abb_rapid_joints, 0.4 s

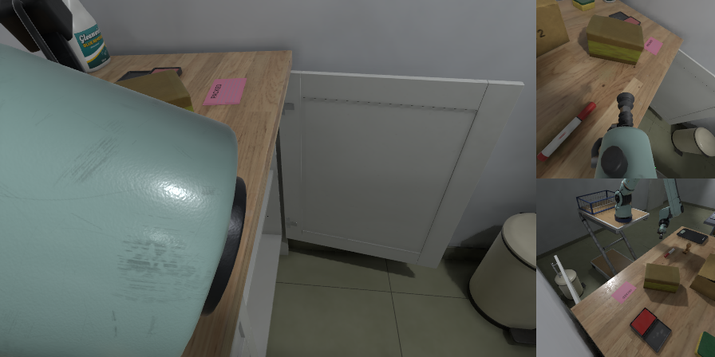R joints 8 37 11 116 79 -61 118, 766 -220 1043, 40 -80 -45, -68 -58 44, 40. Camera 620 -4 1199, 15 -75 -65, -99 -14 -8
MoveAbsJ [7.7,36.7,11.0,115.6,78.8,-60.6,118.1], vmax, fine, tool0;
g_MoveTo 40.0;

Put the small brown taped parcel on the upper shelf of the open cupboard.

MoveAbsJ [8.9,45.6,5.9,108.8,64.6,-62.1,111.2], vmax, fine, tool0;
